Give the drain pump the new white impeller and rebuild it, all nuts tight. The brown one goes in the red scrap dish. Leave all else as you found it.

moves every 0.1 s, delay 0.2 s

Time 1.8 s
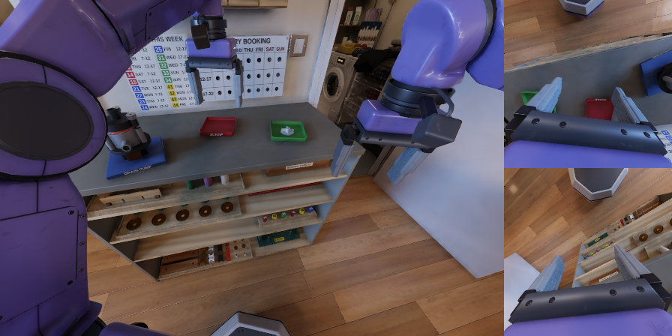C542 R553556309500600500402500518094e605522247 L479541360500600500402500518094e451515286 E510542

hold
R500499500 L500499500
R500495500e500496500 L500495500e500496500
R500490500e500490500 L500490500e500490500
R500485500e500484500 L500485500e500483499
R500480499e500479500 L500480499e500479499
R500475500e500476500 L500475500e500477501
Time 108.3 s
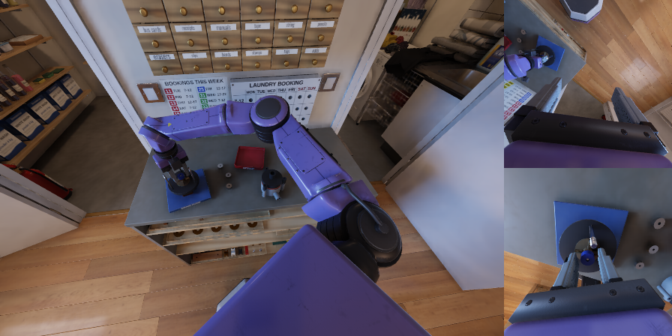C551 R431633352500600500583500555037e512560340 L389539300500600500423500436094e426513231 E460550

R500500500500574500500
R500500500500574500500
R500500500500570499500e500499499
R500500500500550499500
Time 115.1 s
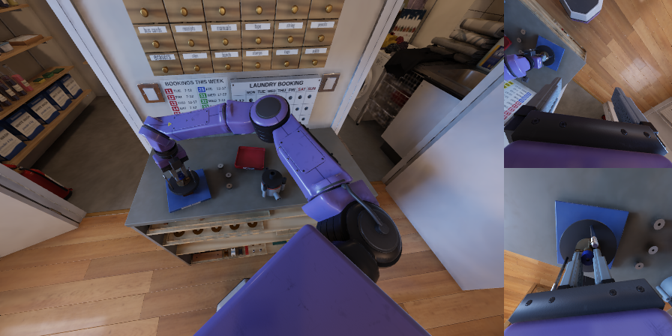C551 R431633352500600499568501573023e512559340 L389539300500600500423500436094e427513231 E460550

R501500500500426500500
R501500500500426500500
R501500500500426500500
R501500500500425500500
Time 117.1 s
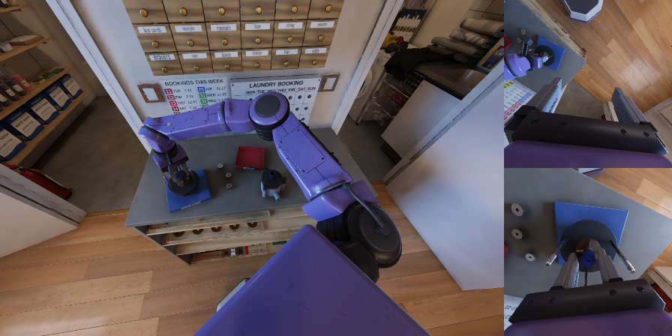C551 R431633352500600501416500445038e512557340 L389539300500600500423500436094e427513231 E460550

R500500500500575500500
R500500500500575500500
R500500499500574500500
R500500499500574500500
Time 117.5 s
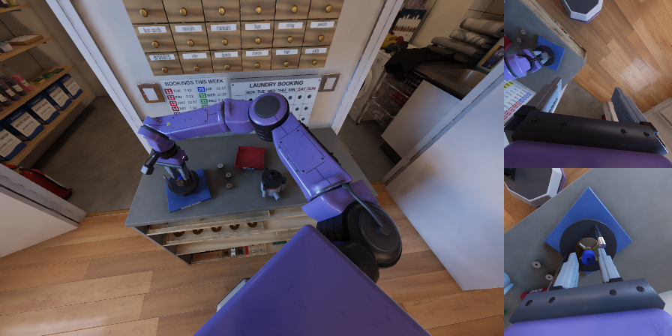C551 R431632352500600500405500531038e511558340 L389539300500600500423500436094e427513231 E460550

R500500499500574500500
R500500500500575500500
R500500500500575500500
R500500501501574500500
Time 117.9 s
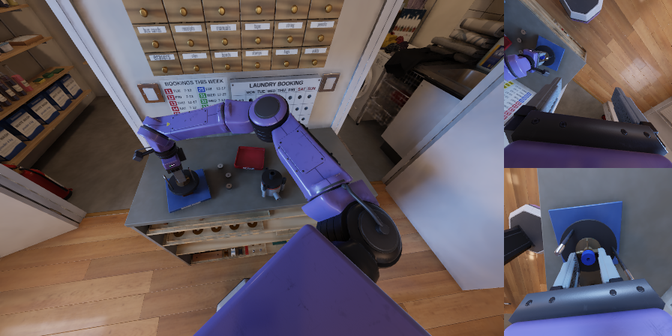C551 R431632352501600500465500594038e511559340 L389539300500600500423500436094e427513231 E460550

R500500500501574500500
R500500500501574500500
R500500499500575500500
R500500500500575500500e500500500
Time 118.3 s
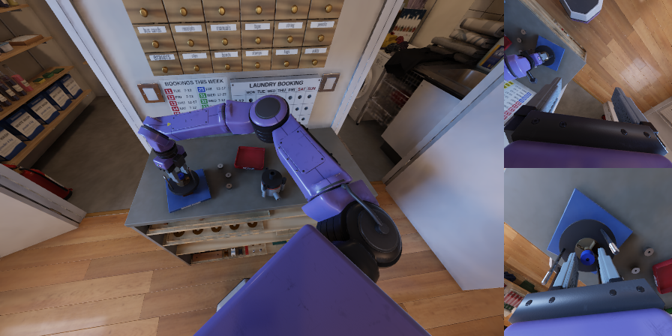C551 R431632352500600500551500586038e512560340 L389539300500600500423500436094e426513231 E460550

R500500500500574500500
R500500500500574500500
R500499499500574500500
R500500500500575500500
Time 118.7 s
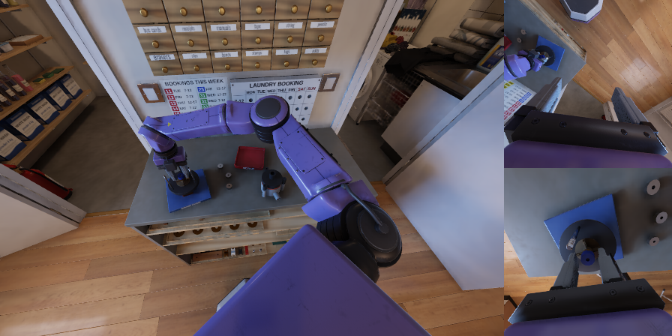C551 R431632352500600500599500513038e512560340 L389539300500600500423500436094e427513231 E460550

R501500500500571500500
R501500500500550500500
R500500500500521500462
R500500500500482500500
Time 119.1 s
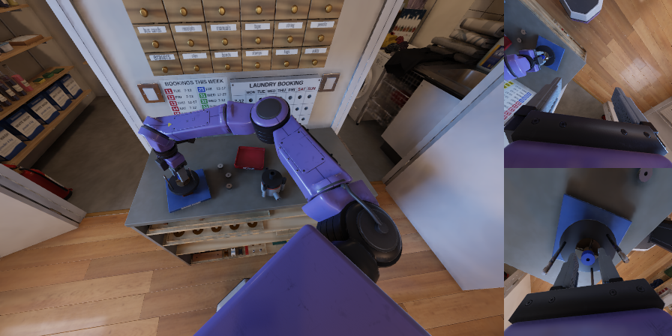C551 R431632352500600500573500431038e512561341 L389539300500600500423500436094e427513231 E460550

R500500500500452500500
R500500499500433500500
R500500499500426500500
R500500499500425500500
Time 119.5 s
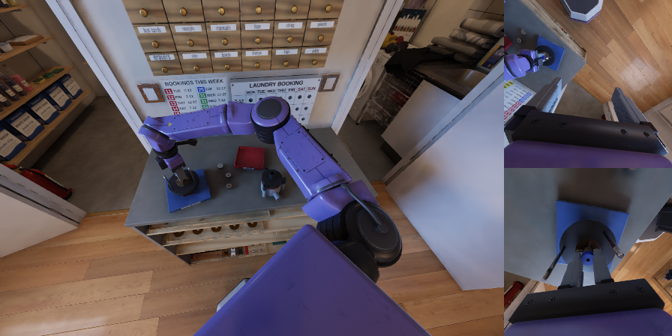C551 R431632352500600500574500433022e512561341 L389539300500600500423500436094e426513231 E460550

R500500499500425500500
R501500499500426500500
R501500499500426500500
R501500499500425500500
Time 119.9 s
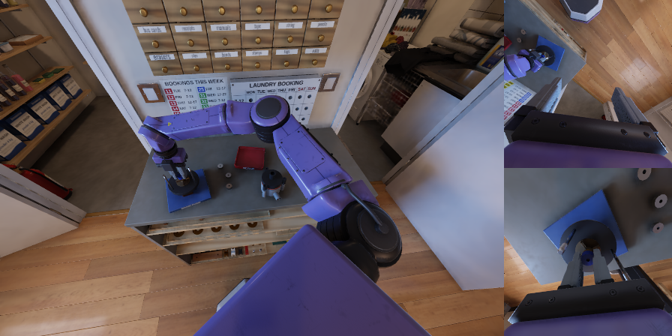C551 R431632352500600500599500515022e512560340 L389539300500600500423500436094e427513231 E460550

R501500499500425500500
R501500499500425500500
R501500499500426500500
R501500500500425500500
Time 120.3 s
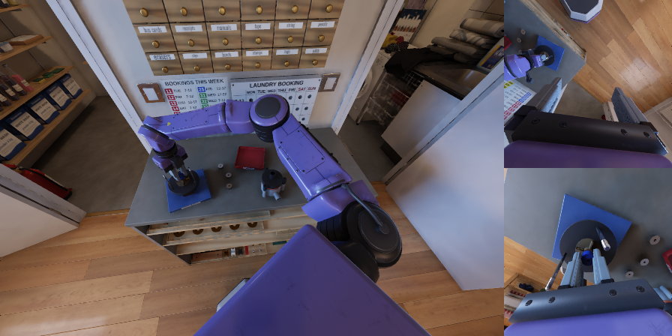C551 R431632352500600500550500587022e512559340 L389539300500600500423500436094e427513231 E460550

R501500500500425500500
R501500500500425500500
R501499500500426500500
R501499500500426500500
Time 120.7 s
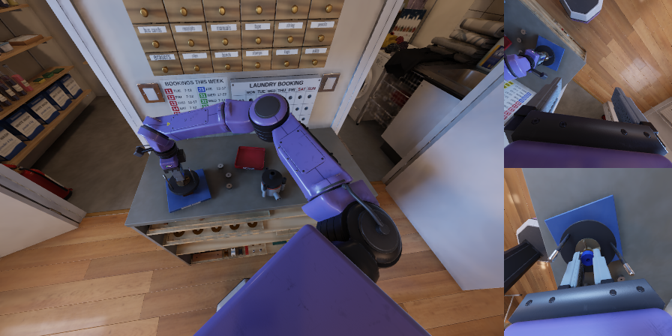C551 R431632352500600500463500593022e512558340 L389539300500600500423500436094e427513231 E460550

R501498500500426499500
R501497500500425500500
R501497500500425500500
R500497500500425500500
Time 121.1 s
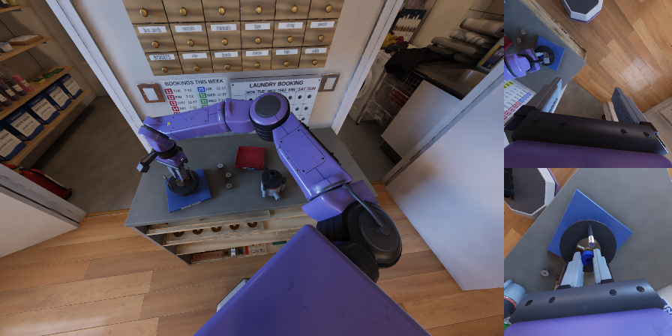C551 R431632352500600500404500530022e512558340 L389539300500600500423500436094e427513231 E460550

R500498500500430500500
R500498500500451500500
R500499500500475500500
hold
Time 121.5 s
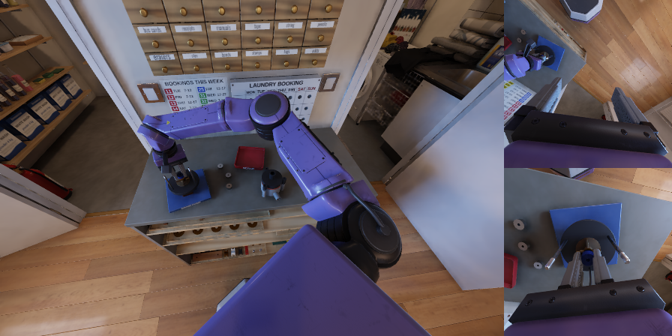C551 R431631352500600500417500444022e512557339 L389539300500600500423500436094e426513231 E460550

R500500500
hold
R500499500
R500494500500504500500
R500486500500509500500
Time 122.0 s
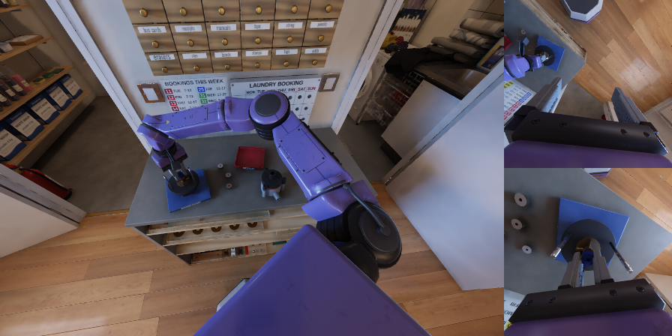C551 R431631352500600500431500427022e512557339 L389539300500600500423500436094e427513231 E460550

R500476500500513500500
R501468500500514500500
R500459500500513500500
R503456499500515500500
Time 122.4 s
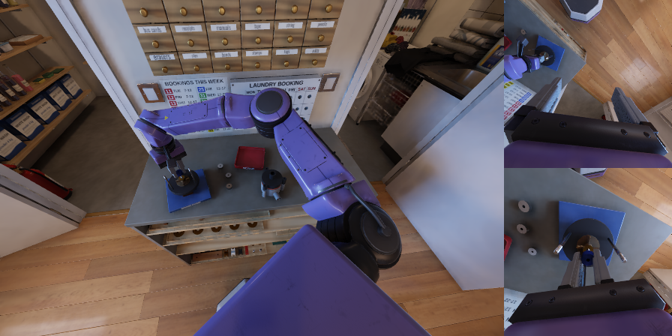C551 R431626352500600500424500435022e512555339 L389539300500600500423500436094e427513231 E460550

R517460494500527500500
R535471489500540499500
R551486485500550499500
R560500484499553499500
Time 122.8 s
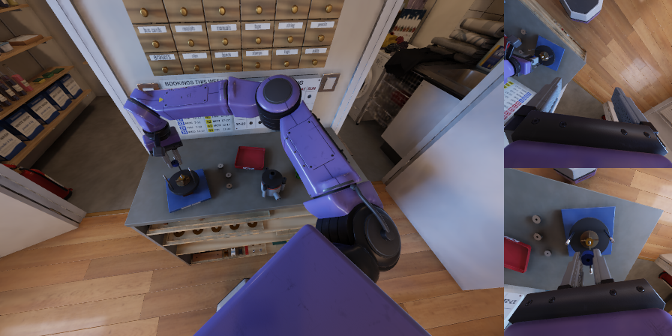C551 R434612351499600501411500455022e515548338 L389539300500600500423500436094e427513231 E460550

R561514484499554500500
R559525484499554500500
R552536485500554499500
R546545486500555499500
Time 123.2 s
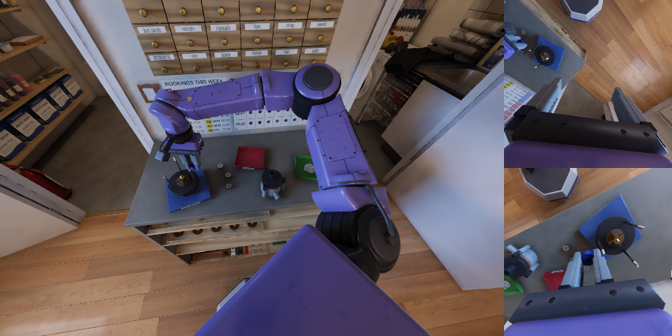C551 R453612345499600500401499517022e533544342 L389539300500600500423500436094e426513231 E460550

R538552488499555499500
R531557491499555500500
R523559493500554500500
R516559495500554500500
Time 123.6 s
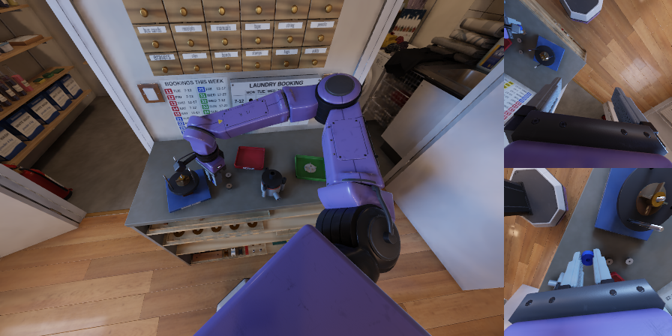C551 R469627341500600500432500574022e549550345 L389539300500600500423500436094e426513231 E460550

R509553497500554500500
R504545498500551500500
R501534499501536500500
R501525499
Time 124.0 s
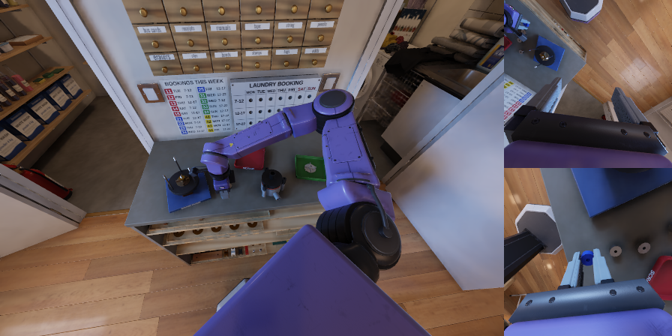C551 R474647339501600499491501600022e551560347 L389539300500600500423500436094e426513231 E460550

R500514500
R500506500500501501500
hold
hold
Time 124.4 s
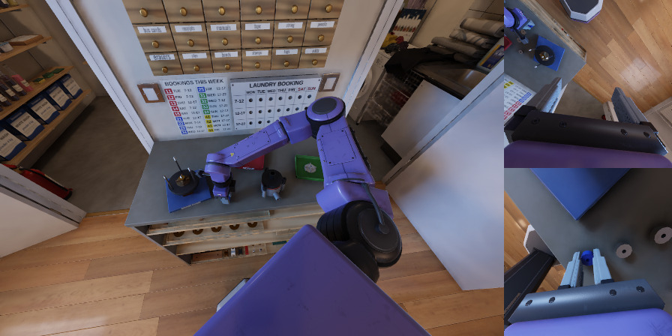C551 R474656339501600500514500599022e549565348 L389539300500600500423500436094e426513231 E460550

hold
R500500500500500500516
hold
hold
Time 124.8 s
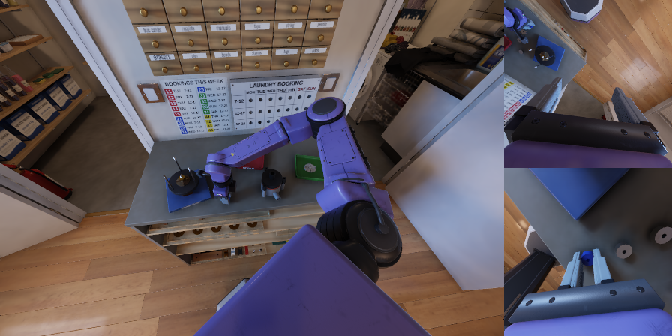C551 R474656339500600500515500599022e550565348 L389539300500600500423500436094e426513231 E460550

hold
R500499500
R500496500
R500491500
R500485500
R500479500500500500496
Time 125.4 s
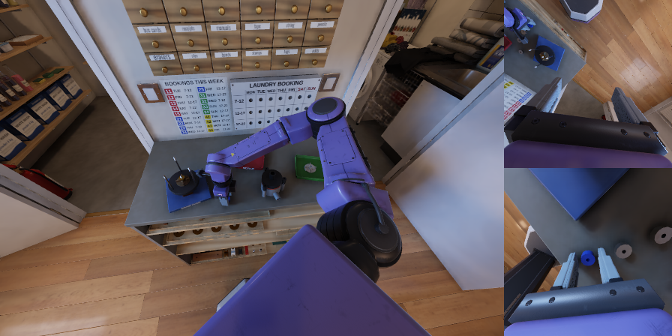C551 R474655339500600500515500599038e550565348 L389539300500600500423500436094e426513231 E460550

R499468500
R497456500
R492445502
R487439503
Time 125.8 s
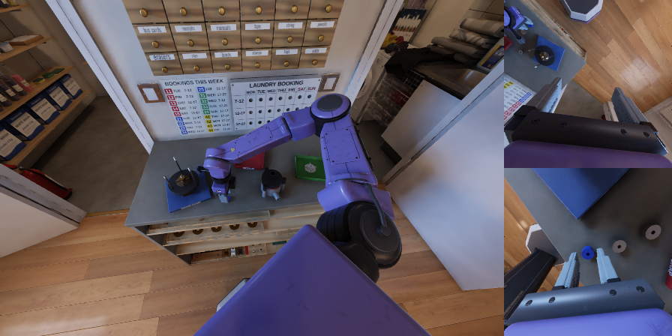C551 R474649339500600500515500599034e552562348 L389539300500600500423500436094e426513231 E460550

R478438506
R470441508
R460448511
R452456513
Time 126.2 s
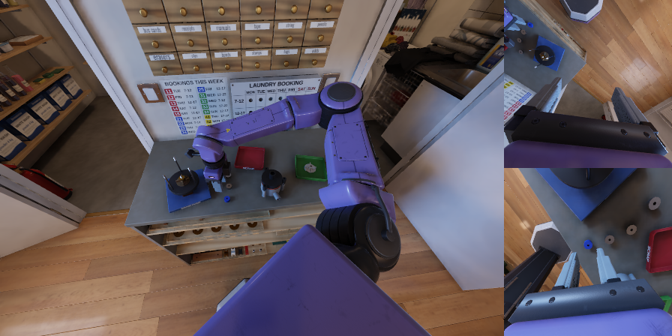C551 R470629340500600500515500599034e552554346 L389539300500600500423500436094e426513231 E460550

R444469516
R440480517
R440493517
R443502516
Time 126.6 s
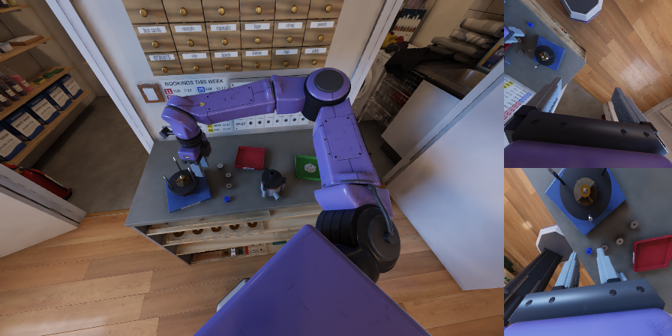C551 R455612345500600500515500599034e538546344 L389539300500600500423500436094e426513231 E460550

R455512513
R468517509
R483514506
hold
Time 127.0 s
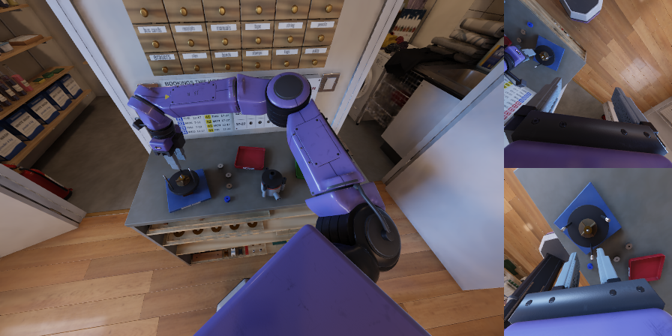C551 R435611350501600499515501599034e518548339 L389539300500600500423500436094e427513231 E460550

hold
hold
hold
R500509500
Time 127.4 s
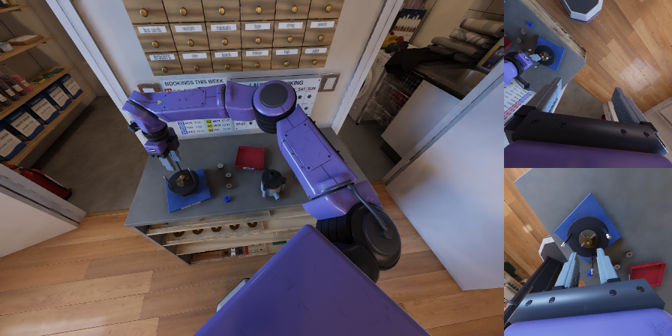C551 R431614352500600500515500599034e513551338 L389539300500600500423500436094e427513231 E460550

R499518500
R500528500
R500532500
R500533500
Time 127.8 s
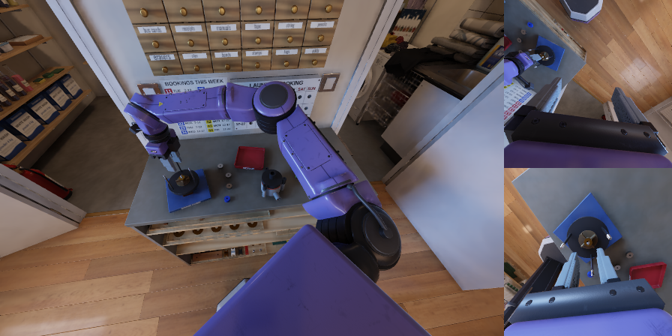C551 R431617352500600500515500599034e513552339 L389539300500600500423500436094e427513231 E460550

R500532500
R500527500
R500522500
R500515500
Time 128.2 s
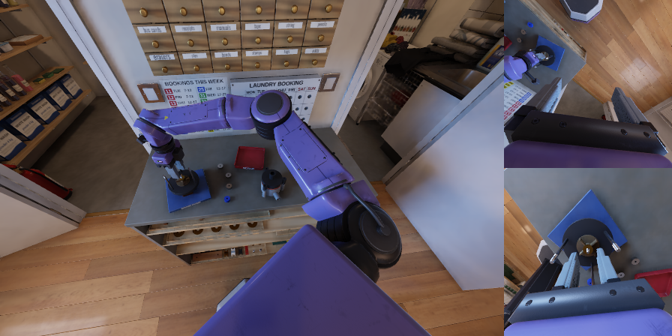C551 R431628352500600500515500599034e512557340 L389539300500600500423500436094e427513231 E460550

R500510500
R500505500
hold
hold
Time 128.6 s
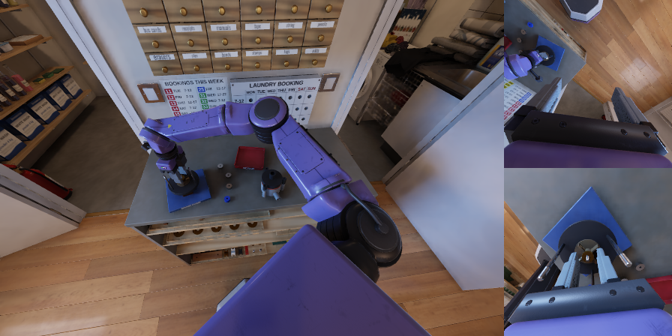C551 R430634352500600500515500599034e511560340 L389539300500600500423500436094e427513231 E460550

R500500499500500500466
hold
hold
hold
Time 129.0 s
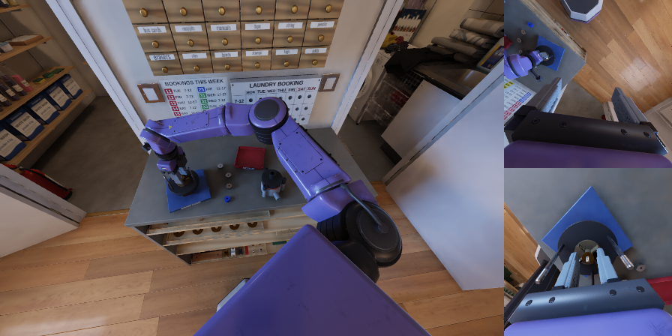C551 R430635352500600500515500599026e511561340 L389539300500600500423500436094e427513231 E460550

R500499500
R500492500
R500483500
R500471500
R501461500
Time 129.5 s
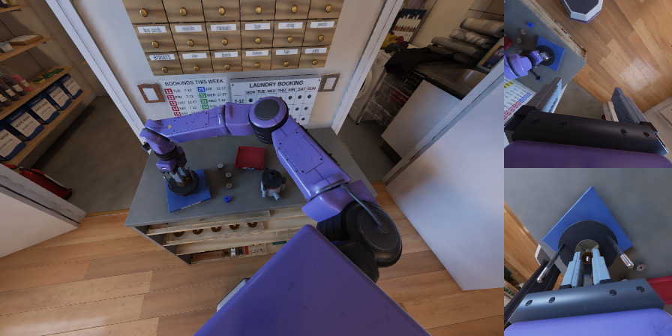C551 R430634352500600500515500599020e511560340 L389539300500600500423500436094e427513231 E460550

R501452500
R503447500
R515452503
R531463507
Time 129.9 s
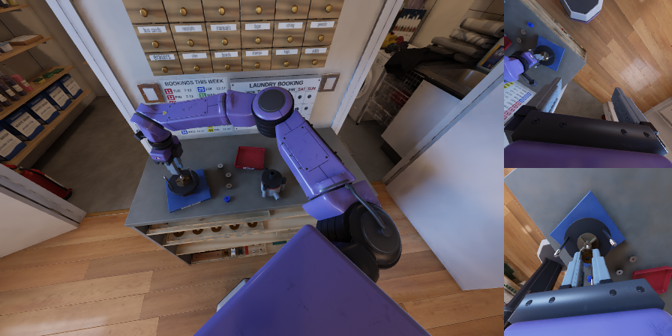C551 R431620352500600500515500599020e513554339 L389539300500600500423500436094e427513231 E460550

R548482512
R558498514
R562513515
R561521514
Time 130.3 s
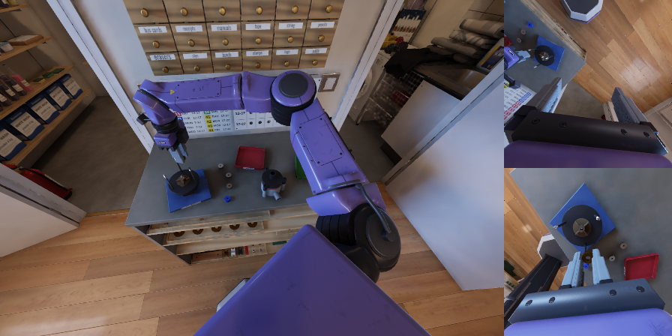C550 R442609354500600500515500599020e522547341 L389539300500600500423500436094e427513231 E460550

R559528514
R556532513
R554537512
R551540511
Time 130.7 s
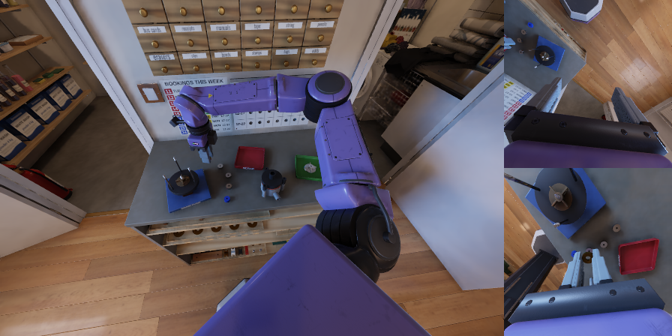C551 R462616359500600500515500599020e542548345 L389539300500600500423500436094e426513231 E460550

R546545510
R541549510
R533553508
R526554506
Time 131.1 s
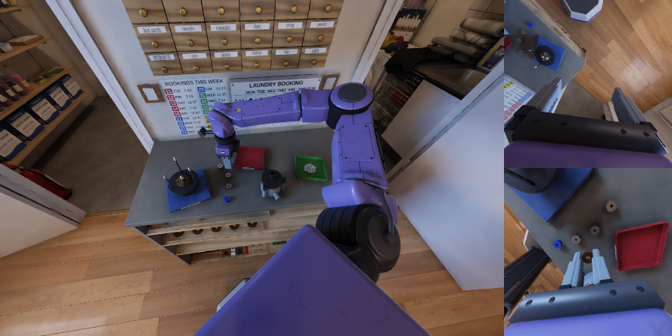C551 R480630363500600500515500599020e558555345 L389539300500600500423500436094e426513231 E460550

R516550503
R509544502
R504534501
R501525500
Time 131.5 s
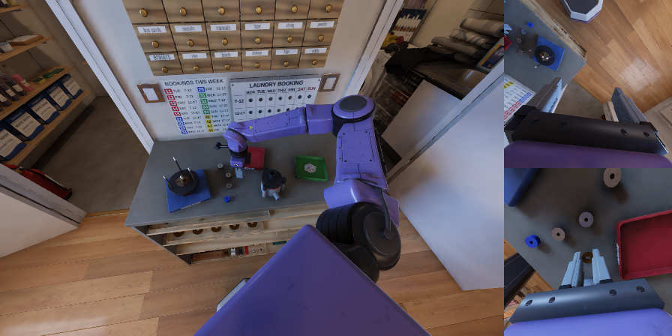C551 R488648365500600500515500599020e564562345 L389539300500600500423500436094e426513231 E460550

R500513500
hold
R500501500
hold
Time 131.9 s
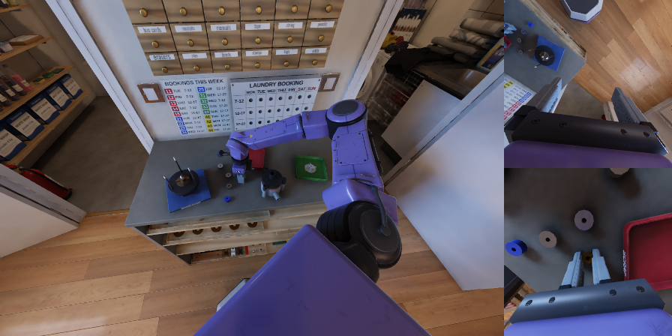C551 R489657365500600500515500599020e562565346 L389539300500600500423500436094e427513231 E460550

hold
R500500500500500500514
hold
hold
hold
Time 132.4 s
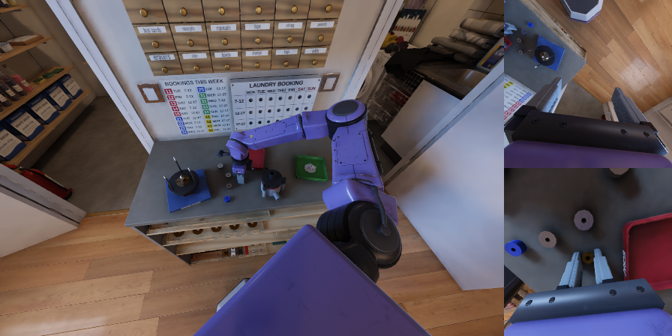C551 R489657365500600500515500599034e562566346 L389539300500600500423500436094e426513231 E460550

R500498500
R500491500
R500481499500500500512
R498467499500501500500
R496456498500503500500e508488496
